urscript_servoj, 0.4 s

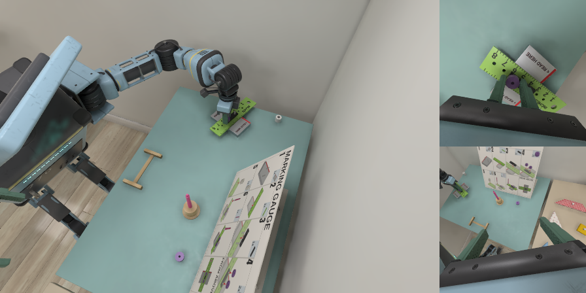R joints 145 39 -47 106 -76 103 34, 433 -145 381, 46 45 -76, 69 -72 0, 110. L joints 120 76 -74 90 -91 102 -150, 487 526 51, 0 -1 -100, -29 96 -1, 29. Torso joints 309. Base. Camera 831 -50 862, -30 46 -84, 84 55 0
servoj([2.5336, 0.6845, -0.8185, 1.8563, -1.3198, 1.7958, 0.5934]) # right
rq_move(0) # right
servoj([2.0900, 1.3317, -1.2954, 1.5711, -1.5815, 1.7788, -2.6138]) # left
rq_move(188) # left
set_torso([0.309])
set_base([0.000, 0.000, 0.0000])

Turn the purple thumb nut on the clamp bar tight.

servoj([2.0581, 1.3341, -1.2640, 1.5768, -1.5923, 1.7784, -1.9335]) # left
rq_move(158) # left
